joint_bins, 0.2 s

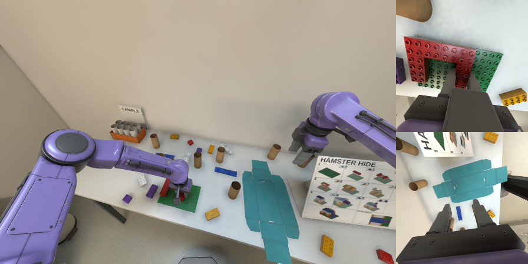R joints 104 79 91 110 -35 -130 4, 443 -378 307, 0 0 -100, -97 26 0, 51. L joints 104 15 45 101 -68 -55 77, 435 65 26, 0 0 -100, -27 -96 0, 30. Torso joints 797. Base. Camera 134 -3 719, 73 -2 -68, -3 -100 0

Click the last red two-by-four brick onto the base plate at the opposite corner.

128 128 128 127 128 128 127 140 128 128 128 127 128 128 128 55 128 128 128 128
